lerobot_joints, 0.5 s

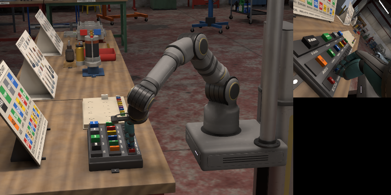R joints -40 38 9 78 -34 96 140, 417 229 49, 0 -7 -100, 8 -99 7, 0, tips 12 32 104, 20 45 105, 5 44 105. Torso joints 444. Base. Camera 534 1672 628, -11 -95 -29, -99 12 -1
{"j1.pos": -39.5, "j2.pos": 38.1, "j3.pos": 9.3, "j4.pos": 77.5, "j5.pos": -34.1, "j6.pos": 95.9, "j7.pos": 139.9, "grip.pos": 0, "thumb_x.pos": 12.0, "thumb_y.pos": 32.3, "thumb_z.pos": 103.7, "index_x.pos": 19.8, "index_y.pos": 45.3, "index_z.pos": 104.9, "middle_x.pos": 5.2, "middle_y.pos": 44.5, "middle_z.pos": 105.3, "t1.pos": 444.1, "forward.pos": 0.0, "left.pos": 0.0, "turn_left.pos": 0.0}

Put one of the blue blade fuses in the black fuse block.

{"j1.pos": -39.7, "j2.pos": 39.2, "j3.pos": 9.1, "j4.pos": 76.7, "j5.pos": -33.7, "j6.pos": 96.2, "j7.pos": 140.8, "grip.pos": 0, "thumb_x.pos": 12.8, "thumb_y.pos": 48.0, "thumb_z.pos": 97.1, "index_x.pos": 18.4, "index_y.pos": 38.6, "index_z.pos": 102.3, "middle_x.pos": 4.5, "middle_y.pos": 35.3, "middle_z.pos": 100.2, "t1.pos": 444.1, "forward.pos": 0.1, "left.pos": 0.2, "turn_left.pos": 0.0}
